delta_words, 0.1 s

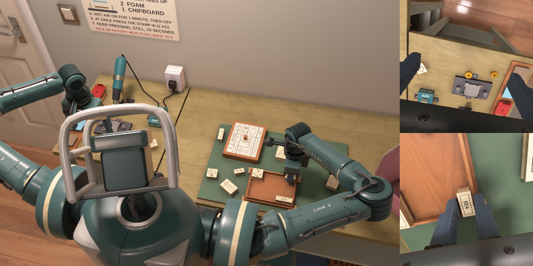R 228 1135 758, 0 100 0, 26 0 97, 21. L -392 945 831, 0 100 0, -96 0 27, 110. Base. Camera 1183, -5 77 64, 100 6 0

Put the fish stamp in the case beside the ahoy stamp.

R up 7 tipaway 0 open 10 B500500500
